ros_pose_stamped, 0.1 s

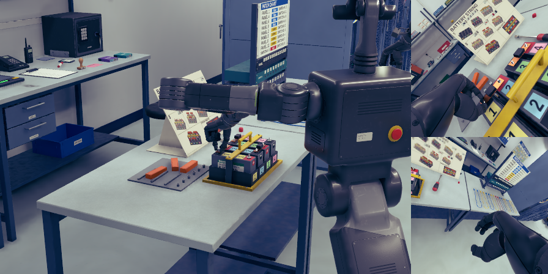R 369 -370 353, 1 0 -100, 99 17 1, 32, tips 15 24 124, 24 71 126, 6 70 125, -10 40 66, -22 39 60. L 408 291 117, 7 3 -100, -91 -40 -8, 4, tips 17 -34 124, 17 -60 125, 7 -45 63, -10 -43 56, -22 -41 51. Base. Camera -1399 940 792, 90 -30 -31, -31 -95 0
right_pose: {position: {x: 0.3686, y: -0.3696, z: 0.3531}, orientation: {x: 0.644, y: 0.765, z: 0.002, w: 0.003}}
right_gripper: {position: 0.0318}
right_thumb: {thumb_x: 0.0147, thumb_y: 0.0238, thumb_z: 0.1242}
right_index: {index_x: 0.0241, index_y: 0.0707, index_z: 0.1256}
right_middle: {middle_x: 0.0060, middle_y: 0.0704, middle_z: 0.1255}
right_ring: {ring_x: -0.0096, ring_y: 0.0401, ring_z: 0.0657}
right_little: {little_x: -0.0215, little_y: 0.0389, little_z: 0.0596}
left_pose: {position: {x: 0.4080, y: 0.2912, z: 0.1168}, orientation: {x: -0.836, y: 0.547, z: -0.023, w: 0.031}}
left_gripper: {position: 0.0039}
left_thumb: {thumb_x: 0.0172, thumb_y: -0.0336, thumb_z: 0.1239}
left_index: {index_x: 0.0165, index_y: -0.0602, index_z: 0.1252}
left_middle: {middle_x: 0.0068, middle_y: -0.0448, middle_z: 0.0630}
left_ring: {ring_x: -0.0102, ring_y: -0.0428, ring_z: 0.0558}
left_little: {little_x: -0.0218, little_y: -0.0413, little_z: 0.0509}
base: {forward: 0.0000, left: 0.0000, turn_left: 0.000}

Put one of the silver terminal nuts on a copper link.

right_pose: {position: {x: 0.3687, y: -0.3694, z: 0.3531}, orientation: {x: 0.644, y: 0.765, z: 0.002, w: 0.002}}
right_gripper: {position: 0.0319}
right_thumb: {thumb_x: 0.0148, thumb_y: 0.0238, thumb_z: 0.1248}
right_index: {index_x: 0.0241, index_y: 0.0709, index_z: 0.1257}
right_middle: {middle_x: 0.0059, middle_y: 0.0703, middle_z: 0.1254}
right_ring: {ring_x: -0.0104, ring_y: 0.0402, ring_z: 0.0657}
right_little: {little_x: -0.0212, little_y: 0.0390, little_z: 0.0591}
left_pose: {position: {x: 0.4081, y: 0.2908, z: 0.1262}, orientation: {x: -0.836, y: 0.547, z: -0.024, w: 0.031}}
left_gripper: {position: 0.0046}
left_thumb: {thumb_x: 0.0178, thumb_y: -0.0325, thumb_z: 0.1240}
left_index: {index_x: 0.0165, index_y: -0.0595, index_z: 0.1251}
left_middle: {middle_x: 0.0068, middle_y: -0.0448, middle_z: 0.0629}
left_ring: {ring_x: -0.0106, ring_y: -0.0423, ring_z: 0.0561}
left_little: {little_x: -0.0211, little_y: -0.0404, little_z: 0.0517}
base: {forward: -0.0001, left: -0.0002, turn_left: 0.000}
